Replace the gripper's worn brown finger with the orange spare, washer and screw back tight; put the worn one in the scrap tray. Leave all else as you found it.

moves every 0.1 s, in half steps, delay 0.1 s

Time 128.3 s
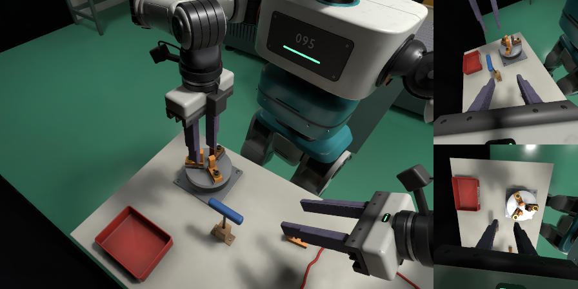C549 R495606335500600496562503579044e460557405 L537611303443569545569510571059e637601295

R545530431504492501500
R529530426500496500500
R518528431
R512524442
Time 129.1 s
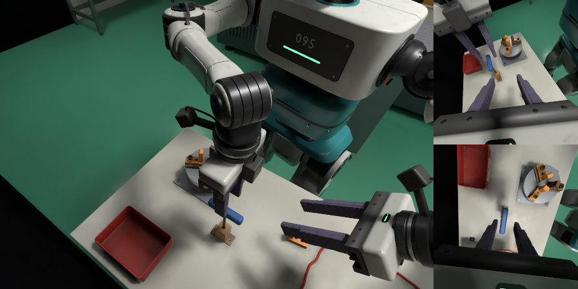C549 R506616312500600500556500583044e482560382 L537611303443568545569510571059e637601295

R500500500
R500500500
R500502500
R498508500
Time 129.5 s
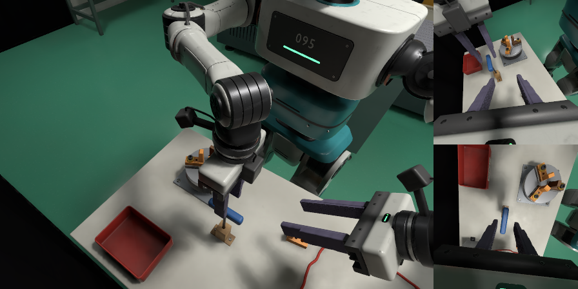C549 R506616312500600499557501582044e482560382 L537611303443568546569510571059e637601295

R498518498
R497534497
R497548497
R498550498
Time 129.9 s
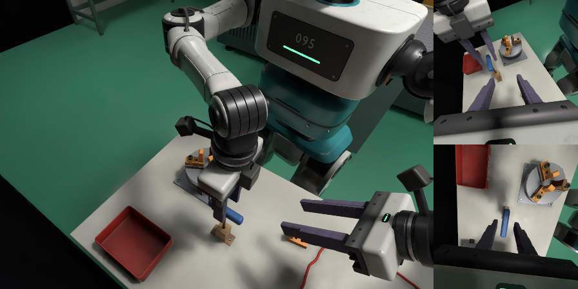C549 R505623311500600500557500582044e481564382 L537611303443568546569510571059e637601295

R498544498
R500530498
R500518498
R500508500
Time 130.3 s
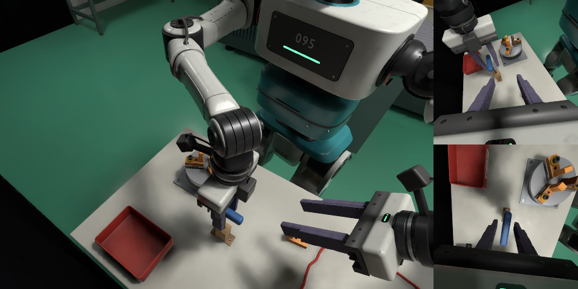C549 R505631311500600500557501582044e481567382 L537611303443568546569510571059e637601295

hold
hold
R500500500502500500460
R500500500502500500460
R500500500500500500460
